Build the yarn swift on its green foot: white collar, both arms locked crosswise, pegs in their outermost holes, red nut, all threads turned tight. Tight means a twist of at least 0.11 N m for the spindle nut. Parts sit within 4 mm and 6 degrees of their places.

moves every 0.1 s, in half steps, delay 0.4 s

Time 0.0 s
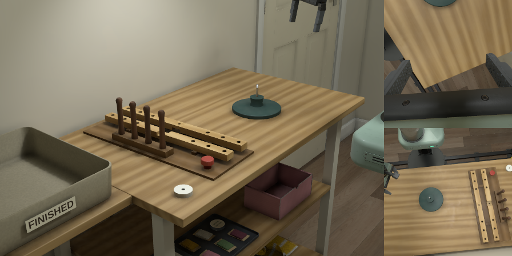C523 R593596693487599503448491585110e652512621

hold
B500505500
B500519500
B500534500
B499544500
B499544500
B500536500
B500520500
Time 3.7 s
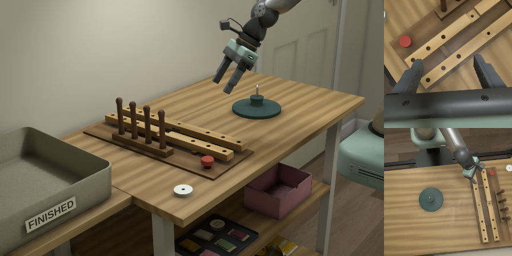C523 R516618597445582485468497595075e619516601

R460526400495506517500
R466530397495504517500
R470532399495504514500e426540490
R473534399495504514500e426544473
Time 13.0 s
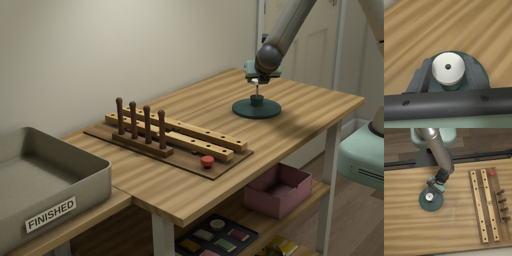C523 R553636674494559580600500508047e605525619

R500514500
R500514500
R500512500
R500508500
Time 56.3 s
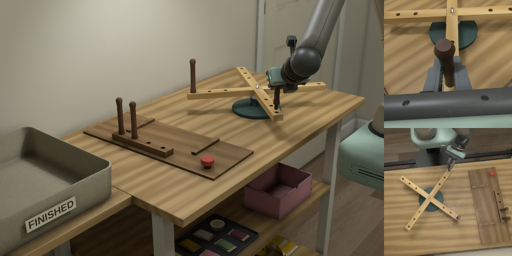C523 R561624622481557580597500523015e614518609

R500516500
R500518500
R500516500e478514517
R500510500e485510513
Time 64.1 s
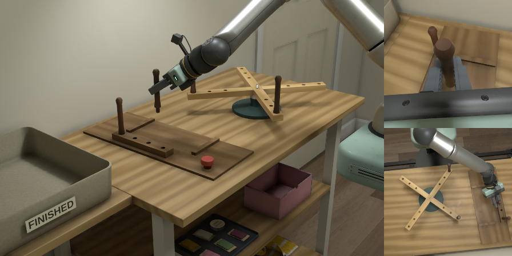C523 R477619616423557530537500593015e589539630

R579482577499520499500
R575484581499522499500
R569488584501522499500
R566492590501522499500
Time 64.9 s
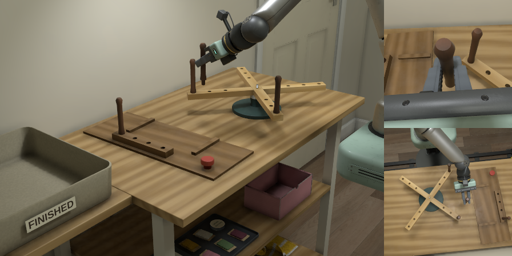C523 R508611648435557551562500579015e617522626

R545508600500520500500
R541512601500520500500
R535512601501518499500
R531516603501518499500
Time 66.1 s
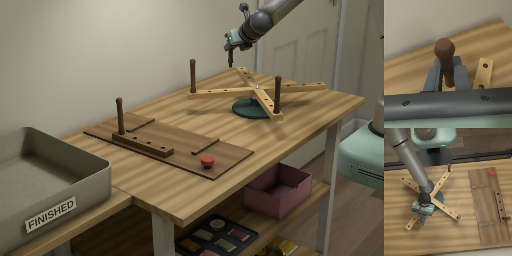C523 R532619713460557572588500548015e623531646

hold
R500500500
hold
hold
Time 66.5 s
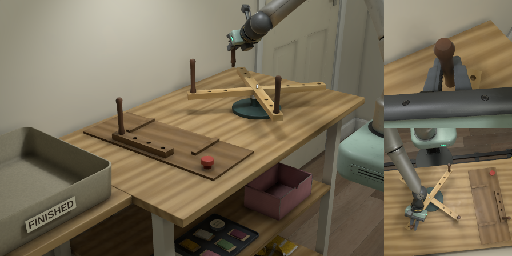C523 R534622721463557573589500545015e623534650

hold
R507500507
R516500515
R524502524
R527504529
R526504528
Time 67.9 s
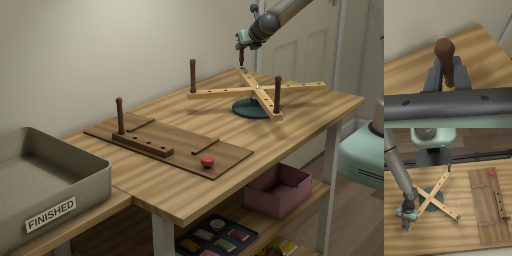C523 R543624730463557573589500545015e628535653

R500516500
R500518500
R500518500
hold
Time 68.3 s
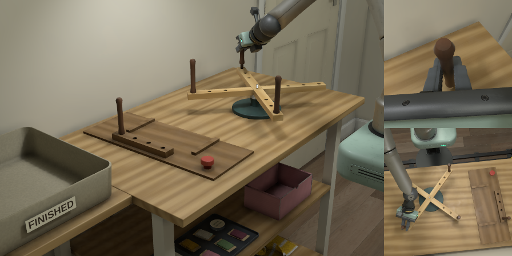C523 R543626730463557573589500545015e627537655

R500502500
hold
hold
R500500500500500500530
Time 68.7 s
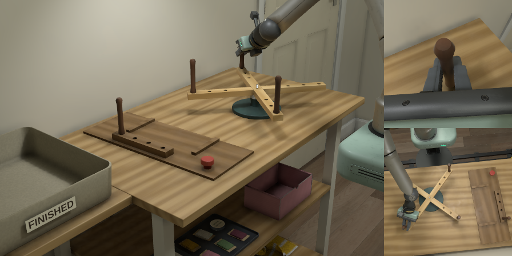C523 R543630730463557573589500545015e627539657

hold
hold
hold
hold
hold
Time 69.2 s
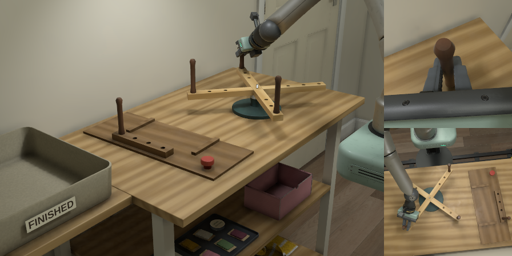C523 R543630730463557573589500545029e627539657

hold
hold
R508494486
R515486470
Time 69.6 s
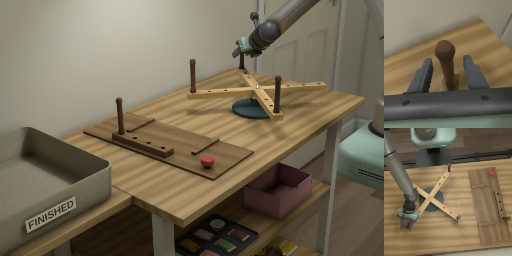C523 R543630730463557573589500545045e627539657

R518480456
R515482447500498500500
R505482429500492500500
R492486411500490500500
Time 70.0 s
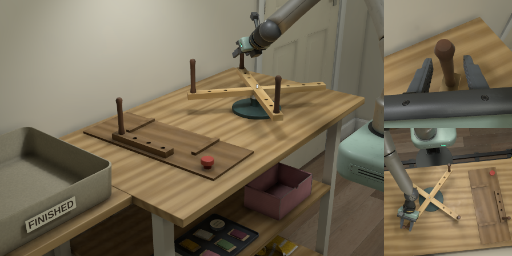C523 R544629728463557573589500546045e628536655

R477490403500488500500
R467494399500486500500
R460496400500486500500
R453498402500484500500e484490479
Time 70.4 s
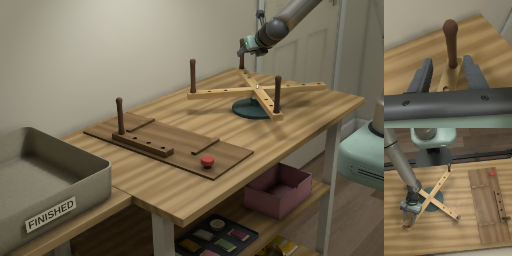C523 R546625715460556572587500549045e631529646

R448500405500482500500e481496485
R446500406500482500500e477498486
R441500406499482499500e472500489
R438500409500482500500
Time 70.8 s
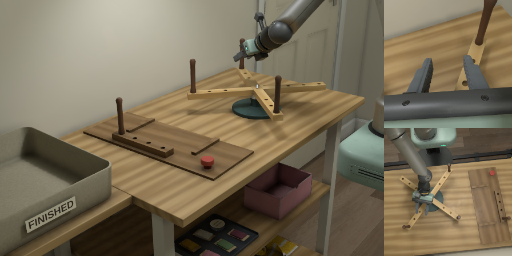C523 R539624693453556568582500557045e628525640

R435500412500480500500
R431502413500480500500
R428502416500480500500
R425504419500480500500
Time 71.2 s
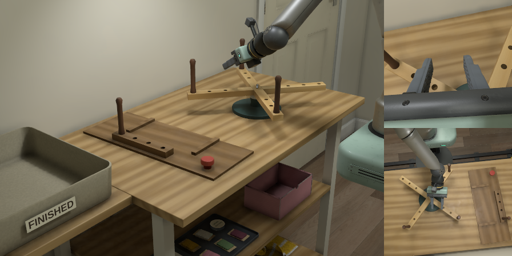C523 R527623672444556561573500568045e622526637

R425504422499480501500
R423504425499480501500
R418502426500480500500
R417504428500480500500e443534504
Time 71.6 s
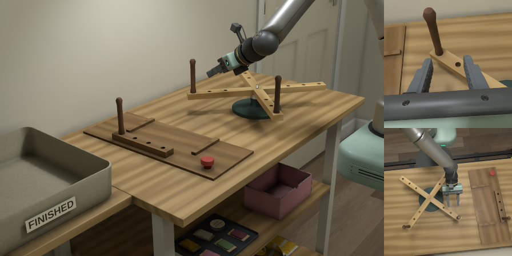C523 R512624653436556552562499578045e612529637

R416506432500482500500e443538504
R414508436500482500500
R410508438500482500500
R409508442499484501500
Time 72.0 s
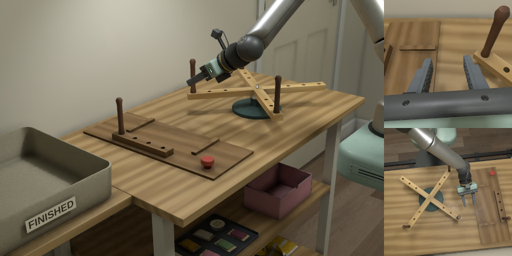C523 R492625634428556540548500588045e600535637

R409512448500484503500
R409516453501486501500
R416518463500488500500
R427520474499490501500
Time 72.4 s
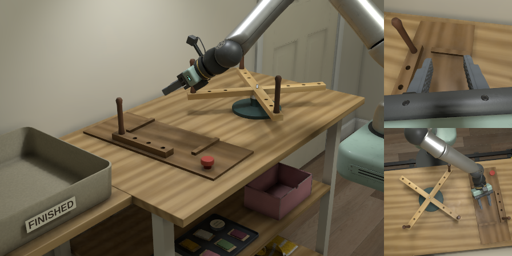C523 R475626621424557532538500592045e587545635

R450520488
R472518498500496500500
R487508502
hold
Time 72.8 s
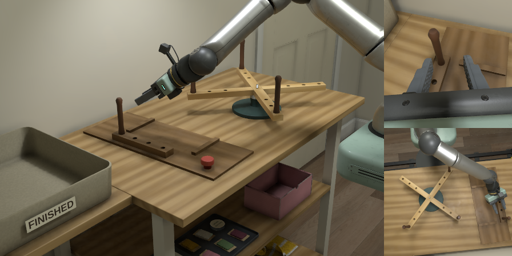C523 R456630611421556524529500596045e574556630

hold
hold
hold
hold
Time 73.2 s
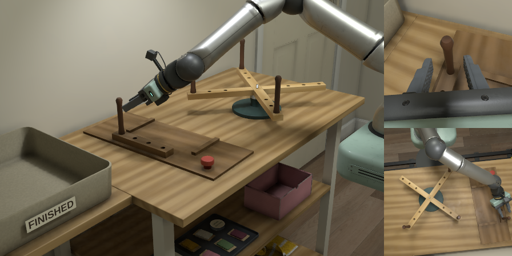C523 R451633610420556522526500596045e572559630

R490510504
R480522506
R470534508
R469536509500500500495
R472534509
R479526507501500501488
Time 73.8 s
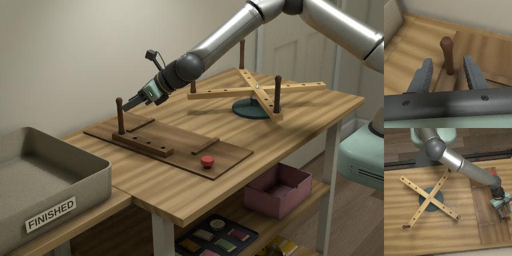C523 R449634611420556522526500596045e570562630

R485518504
R489514503
R493506502
hold
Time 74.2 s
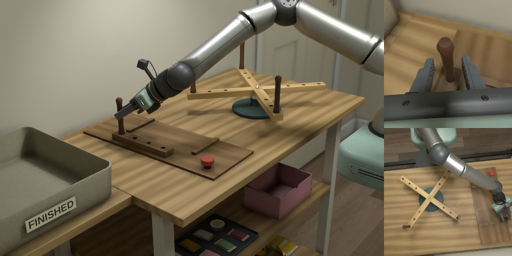C523 R443642613420556522526500596029e565569629

hold
hold
R500500500500500500471
hold
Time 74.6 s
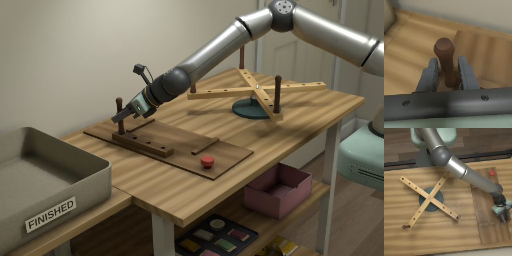C523 R441644613420556522526500596029e564571628

hold
hold
hold
hold
R500482500
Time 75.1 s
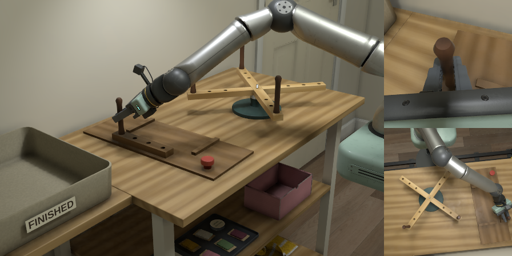C523 R441644613420556522526500596015e564571628

R501464501
R507452504500504500500
R517448508500508500500
R543452519500514500500
R567458534500520500500
R586468544499526499500
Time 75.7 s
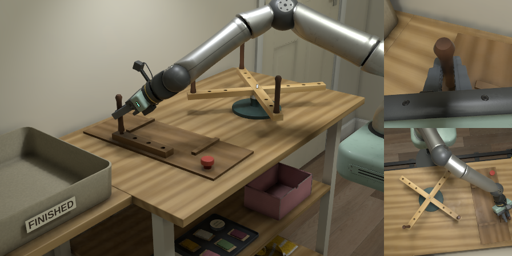C523 R441639614420556522527500596015e566567628

R595476548499530499500e550442515
R600480549500534500500e548448511
R600486549500536500500
R598488548501538499500
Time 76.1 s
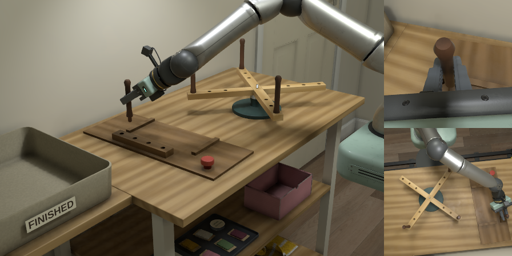C523 R452629619423556532538500592015e575555630

R595490548501538499500
R593492545499538499500
R591492544499538499500
R590494543501538499500
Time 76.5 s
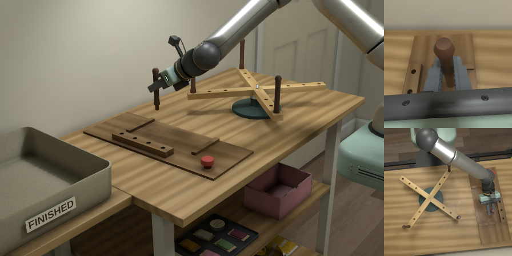C523 R474625630433556550560501580015e585544631

R587496543501538499500
R587496543500538500500e525482500
R587496543500538500500e524484501
R587496540500538500500e524484498
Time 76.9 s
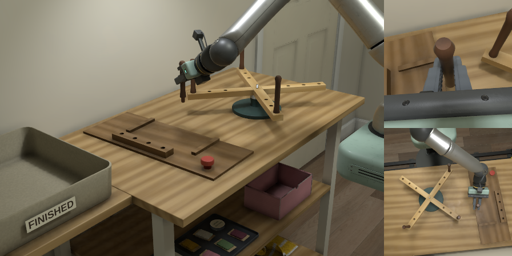C523 R494623640450556566580500561015e592537629

R585494538499538499500e523484497
R585496538499538499500e521484498
R587496540500538500500e523486500
R588498538501538499500
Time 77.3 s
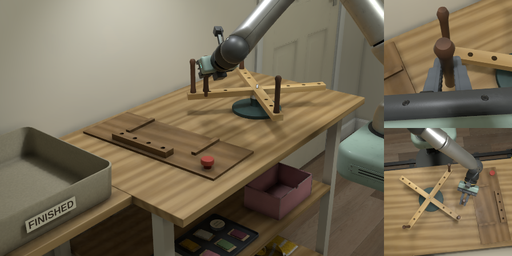C523 R515622650472556578594501533015e598533629

R590496540501538499500
R591498538500536500500
R591498538500536500500
R595498540499536499500
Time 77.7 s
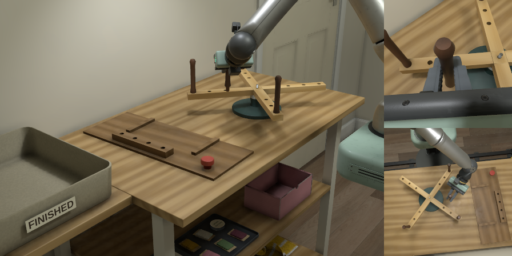C523 R531621658493556583600500509015e603529628

R598496540499536499500e534488505
R602498541500536500500e535488507
R602500541500536500500e534488502
R602500538500532500500e534488500
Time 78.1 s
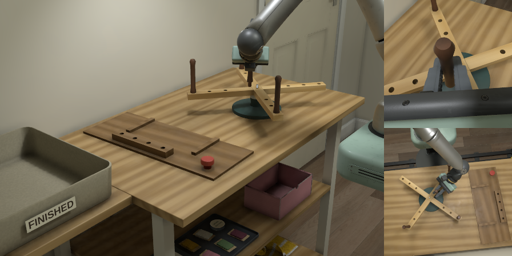C523 R554620668518556581598500478015e609526628

R600500535500528500500
R588504530500524500500
R571506522500518500500
R550506515501512499500
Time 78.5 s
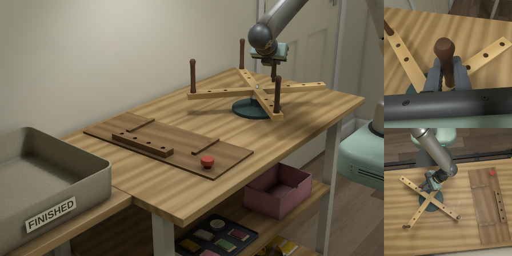C523 R577620677538556573588500453015e617523629

R531504508500508500500
R514502503
hold
R500500500
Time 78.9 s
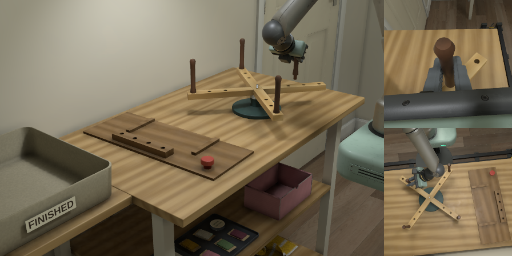C523 R592621682548556567581500442015e623521628

hold
R503500500
R513500501
R525502502
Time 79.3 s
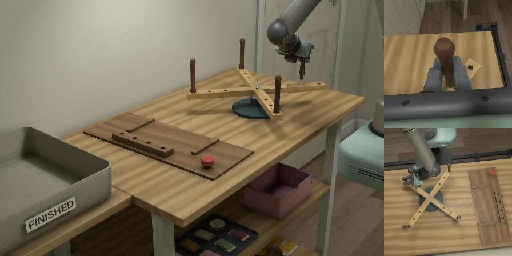C523 R595621683550556566580500440015e623521628

R541502504
R550502504
R548504502
R541506504
R528508502
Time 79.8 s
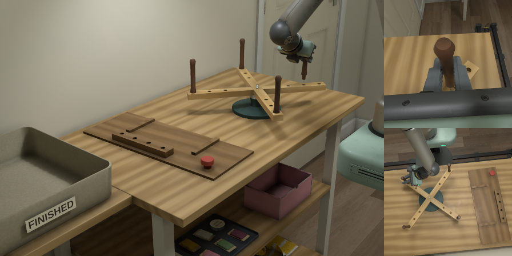C523 R599622683549556566580500440015e626519626

R518508501
R510508501
R506510500
R501512499
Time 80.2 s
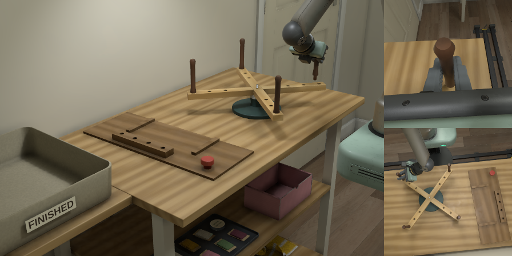C523 R608623684550556566580500440015e629518623

R500512500
R499514501
R500518500
R500518500
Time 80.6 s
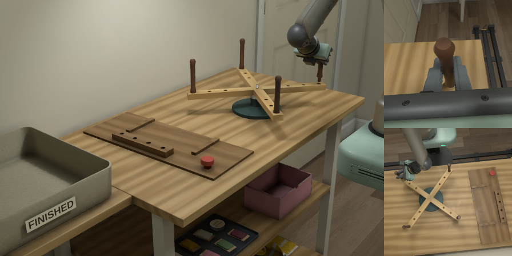C523 R610625684550556566580500440015e629518624

R500516500e496510521
R500510500
hold
hold
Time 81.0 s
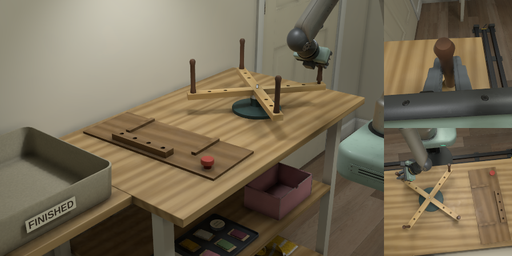C523 R610628684550556566580500440015e627520628

hold
R500500500500500500530
hold
hold
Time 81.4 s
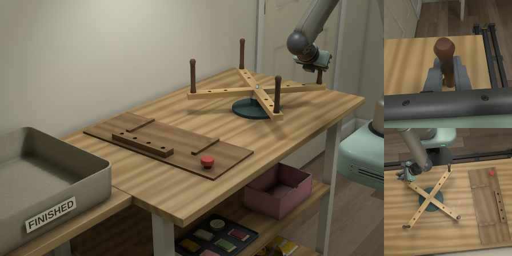C523 R610630684549556566580500440015e627521629

hold
hold
hold
hold
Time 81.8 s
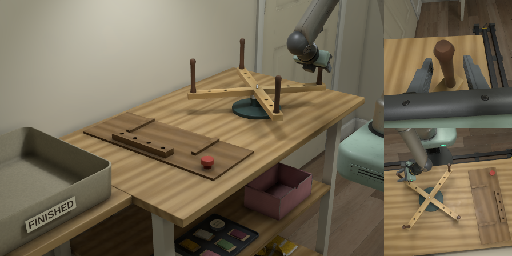C523 R610630684549556566580500440045e627521629

hold
hold
hold
hold
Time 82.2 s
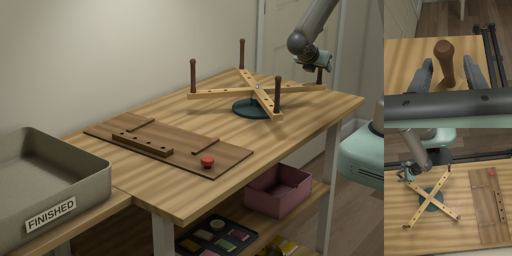C523 R610630684549556566580500440045e627521629

hold
R490494487
R478486473
R467480465499496501500
R458476460496492501500
R441474454492484506500
R422474452487478507500
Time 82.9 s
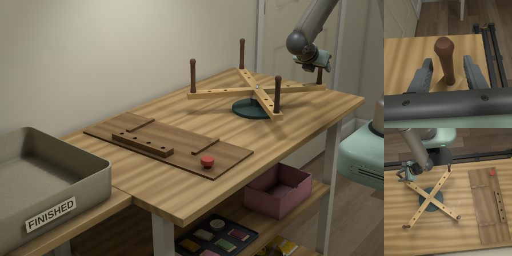C523 R608629682549556566580500440045e626520628

R410474449483472509500
R404478446480466509503
R403480442479462510500
R404484441477460509500
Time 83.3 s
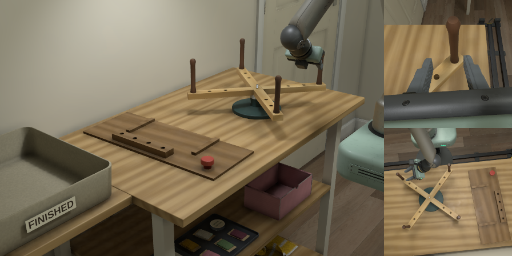C523 R595623672540562568586500450045e627517618

R404488438475458506500
R406490433473456505504e508498489
R406492431472454503500
R411496428472454500500
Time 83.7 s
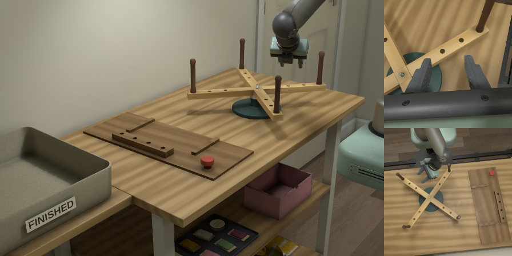C523 R574619659517574565597500475048e630514608

R413500423473452499500
R414502422473452496504
R418504418476452493500
R421508415476450490500e456528569
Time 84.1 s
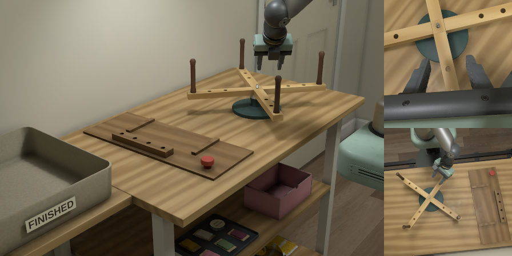C523 R552617641494588548599499514052e630514608

R427510412477450489500e446536573
R431514413480452489504e433542566
R434518410483452489500
R438522409484452487500
